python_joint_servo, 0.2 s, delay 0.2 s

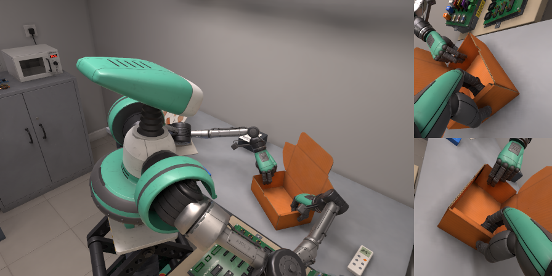R joints 57 47 -51 82 97 -71 -61, 534 -193 51, 3 4 -100, 17 99 4, 4, tips 15 39 123, 22 57 123, 6 58 123, -10 43 55, -22 42 50. L joints 54 24 -46 82 77 -74 -69, 540 29 52, 24 -8 -97, 18 98 -3, 10, tips 15 -32 123, 23 -58 124, 7 -57 123, -10 -41 57, -21 -40 52. Torso joints 259. Base. Camera -130 -663 843, 39 75 -54, 90 -44 5
right.servo_j([0.989, 0.824, -0.892, 1.426, 1.685, -1.238, -1.062])
right.gripper.move(0.004)
right.move_thumb(0.015, 0.039, 0.123)
right.move_index(0.022, 0.057, 0.123)
right.move_middle(0.006, 0.058, 0.123)
right.move_ring(-0.010, 0.043, 0.055)
right.move_little(-0.022, 0.042, 0.050)
left.servo_j([0.935, 0.426, -0.804, 1.432, 1.349, -1.285, -1.201])
left.gripper.move(0.010)
left.move_thumb(0.015, -0.032, 0.123)
left.move_index(0.023, -0.058, 0.124)
left.move_middle(0.007, -0.057, 0.123)
left.move_ring(-0.010, -0.041, 0.057)
left.move_little(-0.021, -0.040, 0.052)
torso.move(0.259)
base.move(0.000, 0.000, 0.000)

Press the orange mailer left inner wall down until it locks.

right.servo_j([0.981, 0.807, -0.901, 1.395, 1.686, -1.236, -1.077])
right.gripper.move(0.000)
right.move_thumb(0.019, 0.065, 0.110)
right.move_index(0.021, 0.050, 0.121)
right.move_middle(0.005, 0.049, 0.120)
right.move_ring(-0.010, 0.043, 0.056)
left.servo_j([0.945, 0.413, -0.833, 1.427, 1.303, -1.278, -1.173])
left.gripper.move(0.000)
left.move_thumb(0.018, -0.058, 0.113)
left.move_index(0.021, -0.051, 0.121)
left.move_middle(0.006, -0.048, 0.118)
left.move_ring(-0.010, -0.042, 0.057)
left.move_little(-0.021, -0.041, 0.051)
